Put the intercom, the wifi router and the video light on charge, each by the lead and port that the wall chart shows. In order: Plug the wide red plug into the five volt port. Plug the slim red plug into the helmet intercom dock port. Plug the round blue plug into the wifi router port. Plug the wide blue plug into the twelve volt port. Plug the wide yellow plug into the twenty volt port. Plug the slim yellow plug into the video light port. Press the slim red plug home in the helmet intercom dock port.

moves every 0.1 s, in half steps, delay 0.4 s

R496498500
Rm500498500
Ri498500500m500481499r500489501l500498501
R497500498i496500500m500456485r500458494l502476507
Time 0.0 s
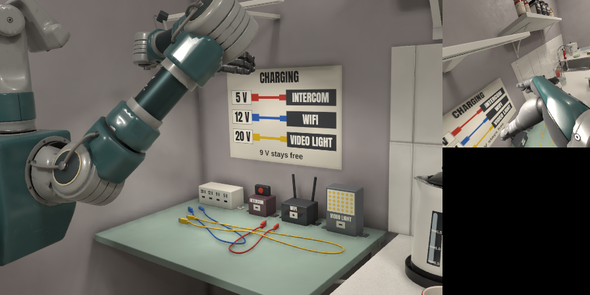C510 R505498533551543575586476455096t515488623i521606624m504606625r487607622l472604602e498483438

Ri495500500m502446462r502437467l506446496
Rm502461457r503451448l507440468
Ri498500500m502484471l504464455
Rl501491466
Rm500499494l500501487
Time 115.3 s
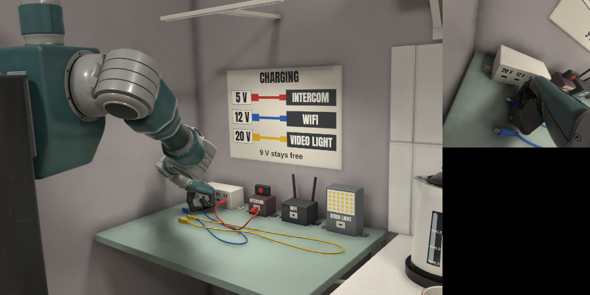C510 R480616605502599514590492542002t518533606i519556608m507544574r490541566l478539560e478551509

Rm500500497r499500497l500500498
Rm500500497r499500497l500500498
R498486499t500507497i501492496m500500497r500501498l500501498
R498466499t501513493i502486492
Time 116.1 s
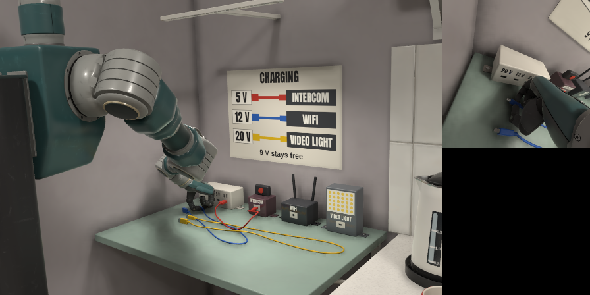C510 R480615605502599514590492542000t518535606i519555608m507544566r490541559l479540554e478551508

R599492414496552514500m500500499l500501499e567510456
R605500408496556514500r499501499e566510451
R606500407497556512500e561510452
R601500406495558509500e551510453
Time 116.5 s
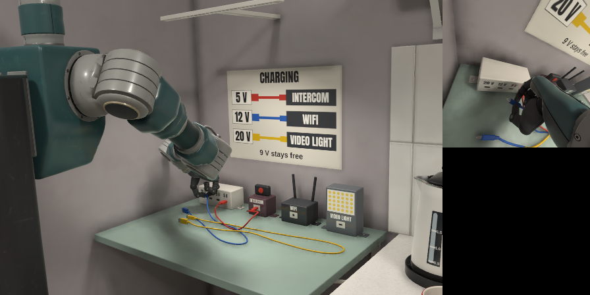C510 R486603599500599514595496531000t518536606i519554608m507545564r490542557l478541552e487550506

R600500408495558504500
R597500411496558500500
R593500416496554495500
R584500424497548494500
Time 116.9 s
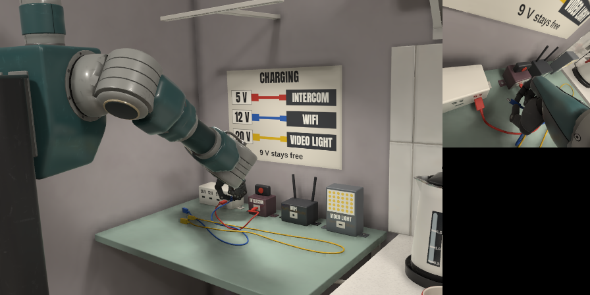C510 R507602581496599514600505494000t517536606i519554608m507545563r490543556l478542551e500552496

R572498433497540494500
R559500442497536494500e520494482
R547504456497528494500
R532512470498520496500
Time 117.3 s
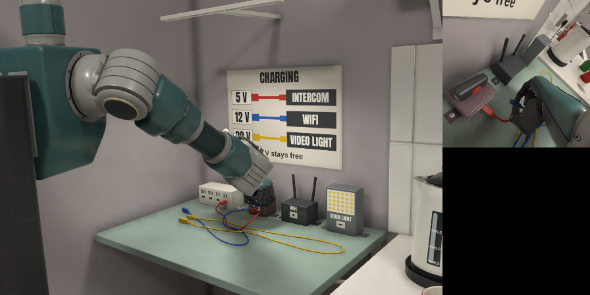C510 R527602563501599513590504456000t517536606i519554608m507545563r490543556l478542551e509554487

R516514481497510498500
R505506491498504499500
hold
hold
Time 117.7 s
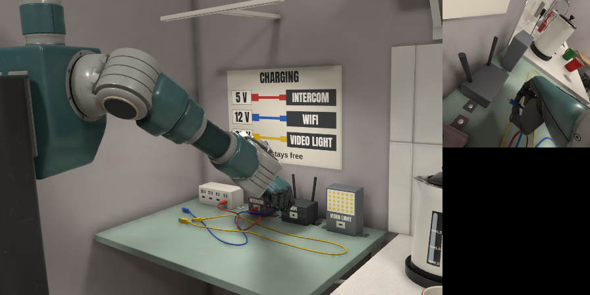C510 R539603553508599510578500437000t517536606i519554608m507545563r490543556l478542551e513554482

hold
R507514504497502498500
R513530510495504497500
R515532514
R512520512499502497500
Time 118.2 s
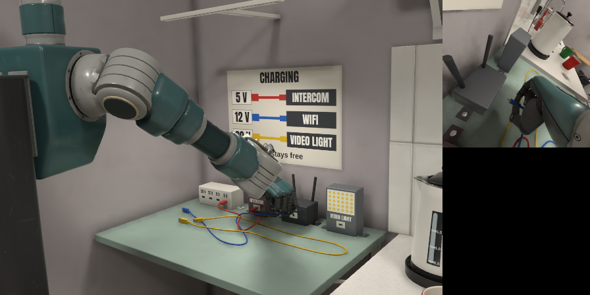C510 R540604551508599509576499435000t517536606i519554608m507545563r490543556l478542551e513554481

R509508505
hold
hold
hold
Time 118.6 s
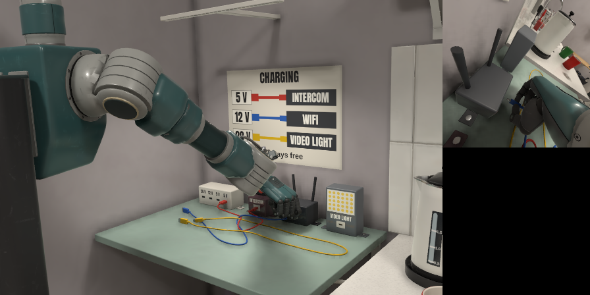C510 R543610554510599506574497433000t517536606i519554608m507545563r490543556l478542551e510554485

R497498498t503518490
hold
hold
R497498498
hold
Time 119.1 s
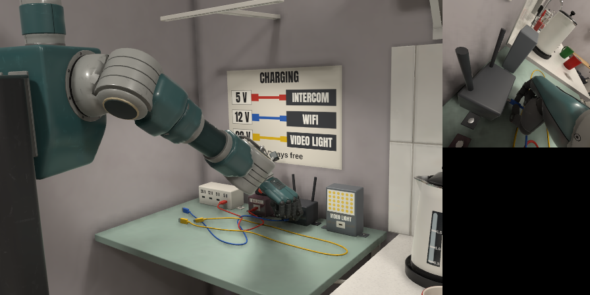C510 R544610554511599506574496433000t517536606i519554608m507545563r490543556l478542551e509554486

hold
R499496502498498499500
R500494504
R501494505
R501496503
R502498501
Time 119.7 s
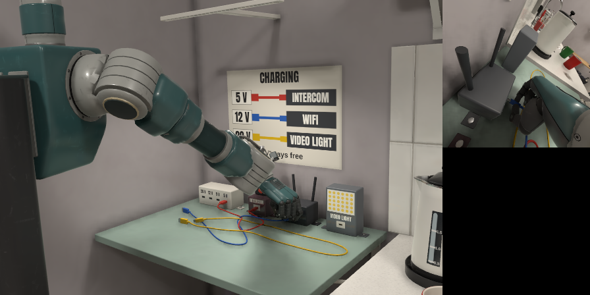C510 R544610554511599506574496433000t518536606i519554608m507545563r490543556l478542551e509554486

R501498503
hold
hold
hold
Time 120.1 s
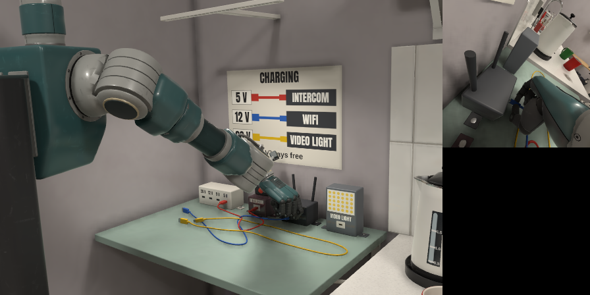C510 R545610555511599506574496433000t518536606i519554608m507545563r490543556l478542551e509553488

R498500499504500498500
R498500499507500495500
R500500500
R502500504
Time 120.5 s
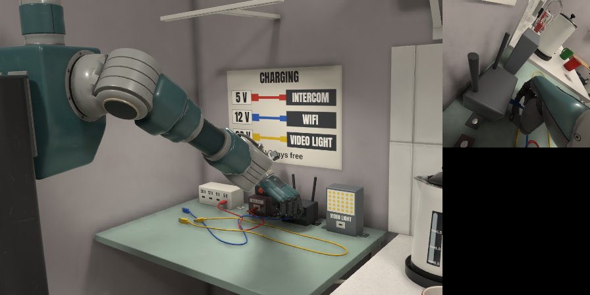C510 R545610555511599506574496433000t518536606i519554608m507545563r490543556l478542551e508553488

R503498506
R504498509
hold
hold
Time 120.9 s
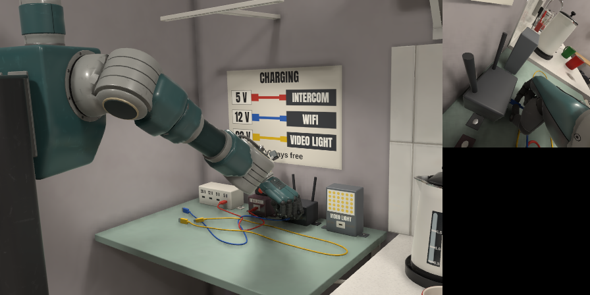C510 R545610556513599509574496433000t518536606i519554608m507545563r490543556l478542551e509553487

hold
R502498504500494500500
R502498504500490500500
R505498507
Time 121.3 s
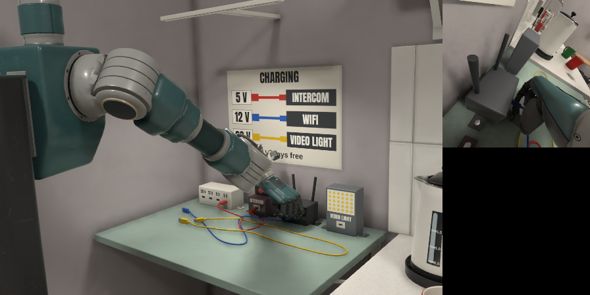C510 R546610556513599509574496433000t517536606i519554608m507545563r490543556l478542551e508553488

R507498511
R507496516
R508496518
R508496518501498498500
